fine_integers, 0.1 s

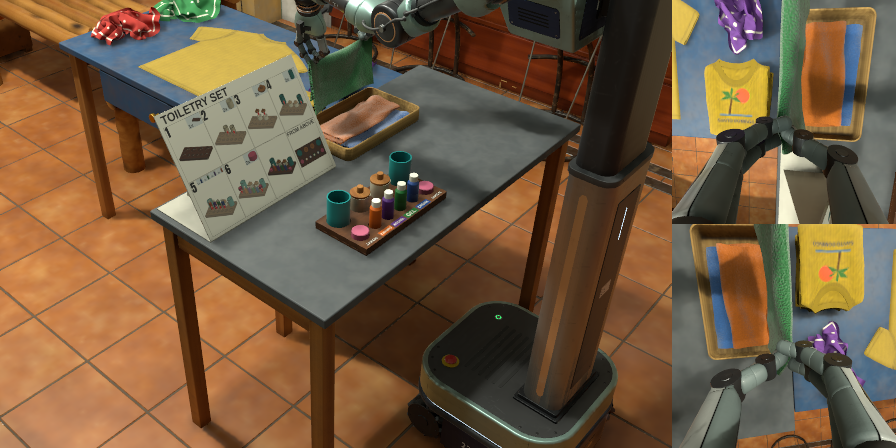R 671 -98 215, 11 21 -97, 99 0 11, 0, tips 0 -4 142, 12 0 142, -12 11 145. L 674 98 214, 11 -22 -97, -99 0 -11, 0, tips 0 5 143, 12 0 142, -12 -9 146. Base. Camera -657 1479 1117, 54 -59 -60, -74 -67 1
67099,-9812,21460,-21387,-21733,-3550,0,0,-426,14241,1152,19,14207,-1151,1059,14530,67403,9772,21419,21398,-21638,3534,0,0,537,14301,1151,-3,14210,-1152,-874,14565,0,0,0

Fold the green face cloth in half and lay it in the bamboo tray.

67360,-9835,21155,-21448,-21854,-3885,0,0,971,13441,1151,-559,13914,-1151,-324,13991,67532,9825,20993,21470,-21779,3875,0,0,-941,13479,1152,481,13974,-1152,598,13917,-3,-4,2
